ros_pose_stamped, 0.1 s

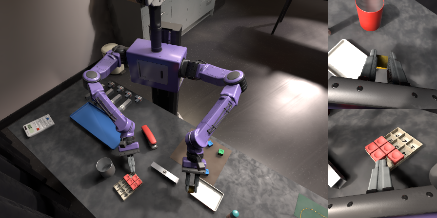R 675 108 31, 70 44 -57, 53 -85 0, 0. L 683 394 88, 69 15 -71, 21 -98 0, 24. Base. Camera 946 368 889, -61 -22 -77, -34 94 0
right_pose: {position: {x: 0.6749, y: 0.1084, z: 0.0313}, orientation: {x: -0.851, y: -0.244, z: -0.446, w: 0.130}}
right_gripper: {position: 0.0000}
left_pose: {position: {x: 0.6828, y: 0.3938, z: 0.0880}, orientation: {x: -0.919, y: -0.098, z: -0.380, w: 0.039}}
left_gripper: {position: 0.0242}
base: {forward: 0.0000, left: 0.0000, turn_left: 0.000}

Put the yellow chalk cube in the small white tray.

right_pose: {position: {x: 0.6748, y: 0.1082, z: 0.0285}, orientation: {x: -0.853, y: -0.244, z: -0.443, w: 0.129}}
left_pose: {position: {x: 0.6634, y: 0.4547, z: 0.0707}, orientation: {x: -0.910, y: -0.162, z: -0.376, w: 0.066}}
left_gripper: {position: 0.0182}
base: {forward: 0.0001, left: 0.0000, turn_left: 0.000}
